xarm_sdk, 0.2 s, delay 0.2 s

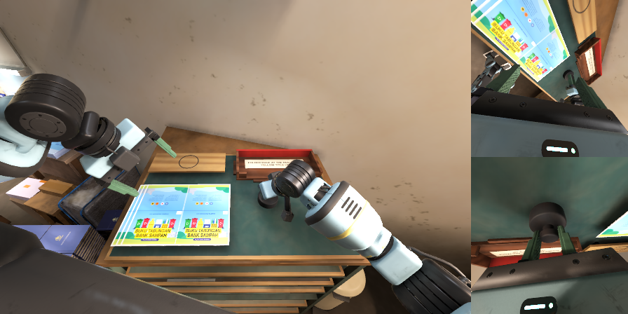R 544 11 910, 42 26 -87, -53 85 -1, 33. L 368 285 1116, 36 -21 -91, 78 -47 42, 110. Base. Head 15 41. Camera 131 22 1422, 73 19 -66, 26 -97 0
right.set_servo_cartesian([544.2, 11.1, 909.6, -179.5, 29.6, -147.5])
right.set_gripper_position(258)
left.set_servo_cartesian([368.2, 284.8, 1116.5, 155.2, -0.2, 59.2])
left.set_gripper_position(850)
base.move(0.0, 0.0, 0.0)
head.move(14.8, 41.3)

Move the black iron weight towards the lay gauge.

right.set_servo_cartesian([543.7, 10.9, 911.1, -179.5, 29.5, -147.5])
right.set_gripper_position(436)
left.set_servo_cartesian([371.5, 289.8, 1113.3, 155.1, -0.2, 59.2])
left.set_gripper_position(649)
